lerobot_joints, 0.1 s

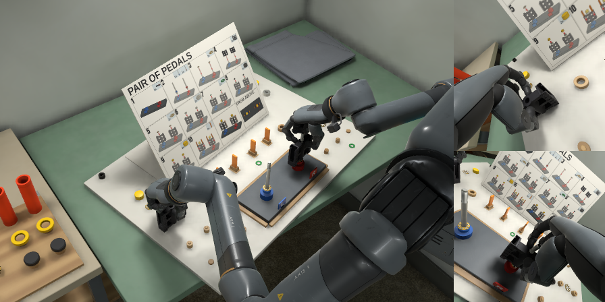R joints 12 54 -51 134 8 -72 69, 450 -118 115, 2 8 -100, 100 7 2, 10, tips 17 26 108, 25 61 109, 6 45 63, -14 43 56. L joints 15 45 -36 103 19 -59 46, 586 240 58, 0 0 -100, -100 1 0, 10, tips 17 -27 108, 25 -63 109, 6 -44 75, -13 -40 66. Torso joints 720. Base. Camera -31 740 1045, 46 -54 -71, -76 -66 0
{"right_j1.pos": 12.0, "right_j2.pos": 54.1, "right_j3.pos": -51.4, "right_j4.pos": 133.5, "right_j5.pos": 7.5, "right_j6.pos": -71.6, "right_j7.pos": 68.7, "right_grip.pos": 10, "right_thumb_x.pos": 17.3, "right_thumb_y.pos": 26.3, "right_thumb_z.pos": 108.3, "right_index_x.pos": 25.2, "right_index_y.pos": 60.7, "right_index_z.pos": 109.3, "right_middle_x.pos": 5.6, "right_middle_y.pos": 44.9, "right_middle_z.pos": 63.4, "right_ring_x.pos": -13.6, "right_ring_y.pos": 43.0, "right_ring_z.pos": 56.1, "left_j1.pos": 15.0, "left_j2.pos": 45.2, "left_j3.pos": -35.9, "left_j4.pos": 103.2, "left_j5.pos": 19.3, "left_j6.pos": -59.3, "left_j7.pos": 45.8, "left_grip.pos": 11, "left_thumb_x.pos": 17.2, "left_thumb_y.pos": -26.8, "left_thumb_z.pos": 107.6, "left_index_x.pos": 25.4, "left_index_y.pos": -63.2, "left_index_z.pos": 109.4, "left_middle_x.pos": 5.6, "left_middle_y.pos": -43.8, "left_middle_z.pos": 74.6, "left_ring_x.pos": -13.1, "left_ring_y.pos": -40.0, "left_ring_z.pos": 66.2, "t1.pos": 719.9, "forward.pos": 0.0, "left.pos": 0.0, "turn_left.pos": 0.0}

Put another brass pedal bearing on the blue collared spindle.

{"right_j1.pos": 13.1, "right_j2.pos": 54.8, "right_j3.pos": -49.7, "right_j4.pos": 136.2, "right_j5.pos": 10.3, "right_j6.pos": -74.2, "right_j7.pos": 68.2, "right_grip.pos": 18, "right_thumb_x.pos": 17.3, "right_thumb_y.pos": 20.3, "right_thumb_z.pos": 109.3, "right_index_x.pos": 26.2, "right_index_y.pos": 68.7, "right_index_z.pos": 109.4, "right_middle_x.pos": 5.6, "right_middle_y.pos": 43.9, "right_middle_z.pos": 65.4, "right_ring_x.pos": -13.6, "right_ring_y.pos": 42.0, "right_ring_z.pos": 58.1, "left_j1.pos": 15.0, "left_j2.pos": 45.2, "left_j3.pos": -35.9, "left_j4.pos": 103.2, "left_j5.pos": 19.3, "left_j6.pos": -59.2, "left_j7.pos": 45.8, "left_grip.pos": 5, "left_thumb_x.pos": 17.2, "left_thumb_y.pos": -29.8, "left_thumb_z.pos": 107.6, "left_index_x.pos": 24.4, "left_index_y.pos": -57.2, "left_index_z.pos": 108.4, "left_middle_x.pos": 5.6, "left_middle_y.pos": -43.9, "left_middle_z.pos": 74.3, "left_ring_x.pos": -13.3, "left_ring_y.pos": -40.0, "left_ring_z.pos": 66.3, "t1.pos": 720.0, "forward.pos": 0.0, "left.pos": 0.0, "turn_left.pos": 0.0}
